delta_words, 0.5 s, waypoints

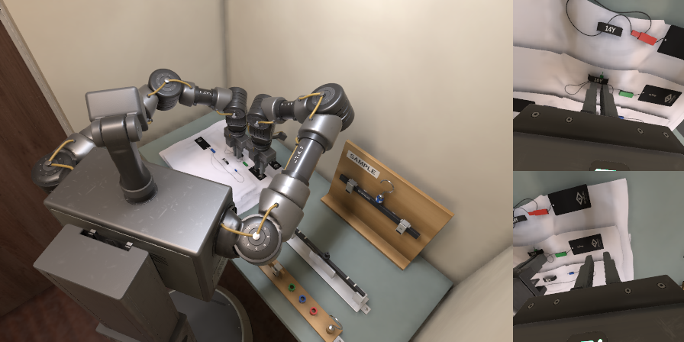R 42 928 788, 0 100 0, 65 0 -76, 19. L -47 977 901, 0 100 0, 65 0 -76, 8. Base. Camera 1005, 2 77 64, 100 -3 0

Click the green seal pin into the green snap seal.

R left 2 down 1 away 4 L left 13 up 23 away 20 cw 4 open 6 B500500500
